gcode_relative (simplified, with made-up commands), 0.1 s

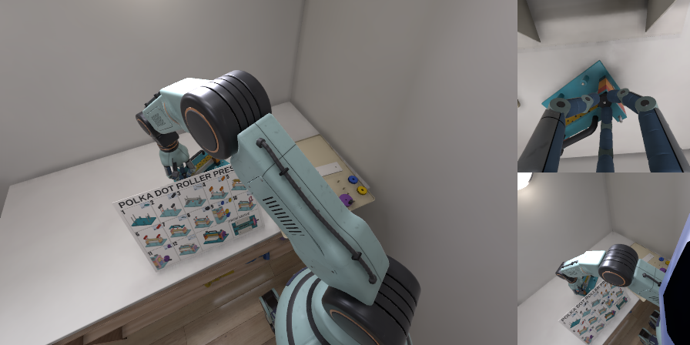R 551 241 120, 0 0 -100, 61 79 0, 16, tips 0 -16 146, 17 4 146, -9 11 145. Base. Head -26 54. Camera 38 178 732, 52 -25 -81, -44 -90 0

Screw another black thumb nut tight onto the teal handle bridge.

G91 G1 X0.0 Y0.0 Z0.0 A0.0 B0.0 C0.0 S0.6
M100 (index) -1.3 0.7 -0.1
M100 (middle) -0.9 -1.3 0.1
